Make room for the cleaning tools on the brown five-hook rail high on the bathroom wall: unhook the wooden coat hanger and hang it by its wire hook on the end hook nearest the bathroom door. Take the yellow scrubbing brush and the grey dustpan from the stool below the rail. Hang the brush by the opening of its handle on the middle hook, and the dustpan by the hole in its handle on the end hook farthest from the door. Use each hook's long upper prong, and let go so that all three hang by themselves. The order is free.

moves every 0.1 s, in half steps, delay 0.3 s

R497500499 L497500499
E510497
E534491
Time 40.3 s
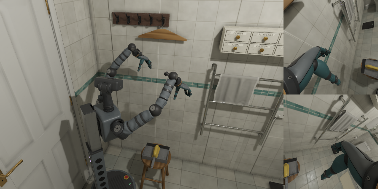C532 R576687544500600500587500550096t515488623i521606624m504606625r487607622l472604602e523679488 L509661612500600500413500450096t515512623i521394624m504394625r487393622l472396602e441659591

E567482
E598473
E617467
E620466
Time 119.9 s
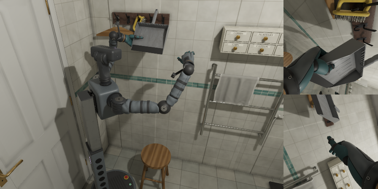C532 R584620545551550570470434569000t564596581i521580625m505580625r488581621l467581610e535662473 L504596605600494496493436424000t516460623i522447625m503449624r488451620l473451609e441636620

L512506528
L505502525i497527485m500509495
L499500514
R496498498
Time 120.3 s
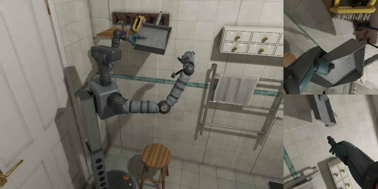C532 R584620545551550570470434569000t564596581i521580625m505580625r488581621l467581610e535662473 L510598612600500494496434425000t516460623i521446625m505449624r488451620l473451609e442638620

hold
hold
hold
hold
hold
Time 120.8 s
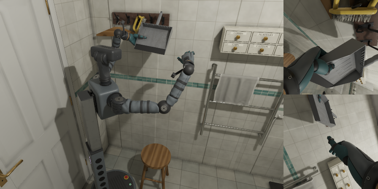C532 R584620545551550570470434569000t564596581i521580625m505580625r488581621l467581610e535662473 L511598615600500494495434425000t516460623i521447625m504449624r488451620l473451609e441639621

L497500499
hold
L497498499
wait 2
L502504499498498501500t498468482i497527484
L504510500
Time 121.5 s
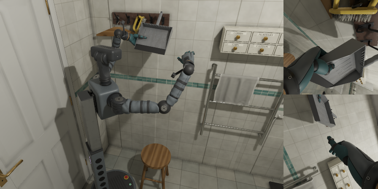C532 R584620545551550570470434569000t564596581i521580625m505580625r488581621l467581610e535662473 L511598615600500494496434425000t516460623i521447625m504449624r488451620l473451609e441639621

L502512503
L500512507
L498512508
L500510507
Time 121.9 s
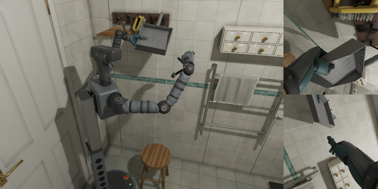C532 R584620545551550570470434569000t564596581i521580625m505580625r488581621l467581610e535662473 L512600615600501495497433426000t516460623i521447625m504449624r488451620l473451609e442639621

L498504504
hold
hold
L498502497
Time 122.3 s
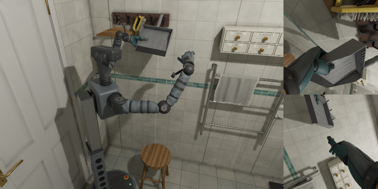C532 R584620545551550570470434569000t564596581i521580625m505580625r488581621l467581610e535662473 L512603617600500495497433426000t516460623i521447625m504449624r488451620l473451609e441642622

L498504497
L499500498
L500496500
L500496500
L497496502
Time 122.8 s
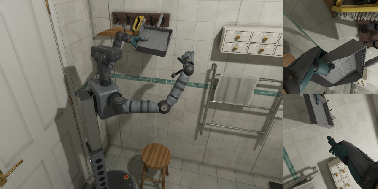C532 R584620545551550570470434569000t564596581i521580625m505580625r488581621l467581610e535662473 L512603617600500495497433425000t515460623i521447625m504449624r488451620l473451609e441643623

L494496501
L491498501
Lm500508496l501501499
L494502497
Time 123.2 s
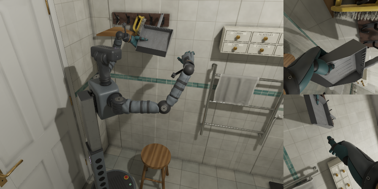C532 R584620545551550570470434569000t564596581i521580625m505580625r488581621l467581610e535662473 L513603617600501495497433425000t515460623i521447625m504449624r488451620l473451609e441643622

L497502495
L499502494498500501500
L501500497
L498498501
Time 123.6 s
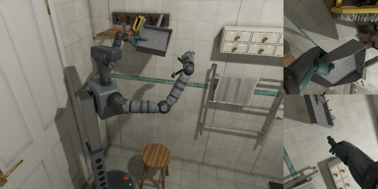C532 R584620545551550570470434569000t564596581i521580625m505580625r488581621l467581610e535662473 L512603617600500495497433426000t515460623i521447625m504449624r488451620l473451609e440643623

hold
hold
L497498499
hold
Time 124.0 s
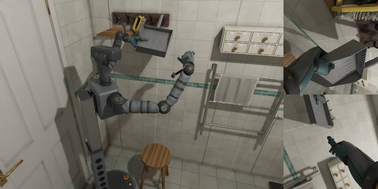C532 R584620545551550570470434569000t564596581i521580625m505580625r488581621l467581610e535662473 L512603617600501495497433426000t515460623i521447625m504449624r488450620l473451609e441643623

L497498499
L497496502
L494496506
L492496507
L494496506
L495496503499498498500
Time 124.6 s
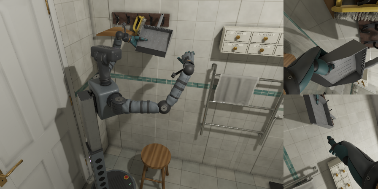C532 R584620545551550570470434569000t564596581i521580625m505580625r488581621l467581610e535662473 L512603618600501495497433426000t515460623i521447625m504449624r488450620l473451609e441642622

hold
hold
hold
L498500497
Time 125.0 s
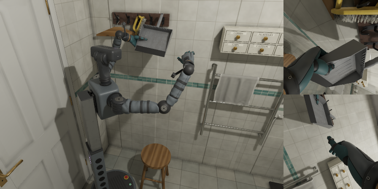C532 R584620545551550570470434569000t564596581i521580625m505580625r488581621l467581610e535662473 L512603619600501496497433426000t515460623i521447625m503449624r488450620l473451609e440643623

L498502497
hold
L500498500
L498494501
